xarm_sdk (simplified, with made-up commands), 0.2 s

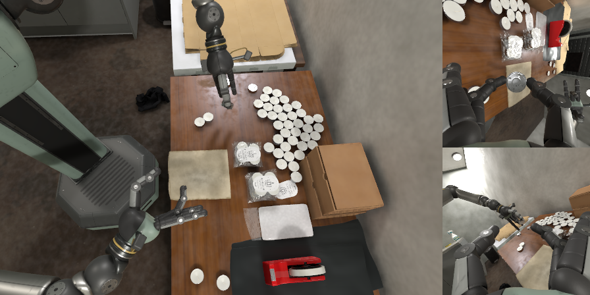R 546 127 979, -8 98 18, 90 15 -42, 56, tips 0 -40 145, 23 102 129, 0 34 147, -23 102 129. L 481 436 911, 61 -36 -71, 42 -61 67, 34, tips 0 27 145, 23 -94 136, 0 -25 147, -23 -94 136. Camera 713 79 1519, -22 33 -92, 78 63 4
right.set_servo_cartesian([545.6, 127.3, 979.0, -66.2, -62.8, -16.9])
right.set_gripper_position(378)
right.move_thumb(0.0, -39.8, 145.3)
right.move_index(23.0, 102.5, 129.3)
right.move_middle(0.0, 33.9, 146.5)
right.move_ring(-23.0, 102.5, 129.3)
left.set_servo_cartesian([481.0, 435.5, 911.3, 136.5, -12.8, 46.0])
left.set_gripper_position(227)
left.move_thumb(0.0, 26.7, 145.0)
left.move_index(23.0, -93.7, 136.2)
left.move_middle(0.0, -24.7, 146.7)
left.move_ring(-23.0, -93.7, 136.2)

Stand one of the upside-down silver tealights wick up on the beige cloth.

right.set_servo_cartesian([540.7, 155.3, 981.8, -57.5, -60.6, -25.6])
right.set_gripper_position(364)
right.move_thumb(0.0, -38.8, 145.3)
right.move_index(23.0, 102.8, 129.2)
right.move_middle(0.0, 33.3, 146.5)
right.move_ring(-23.0, 102.8, 129.2)
left.set_servo_cartesian([485.4, 413.9, 932.9, 129.1, -7.0, 48.2])
left.set_gripper_position(130)
left.move_thumb(0.0, 23.1, 144.2)
left.move_index(23.0, -93.6, 136.3)
left.move_middle(0.0, -19.9, 145.7)
left.move_ring(-23.0, -93.6, 136.3)
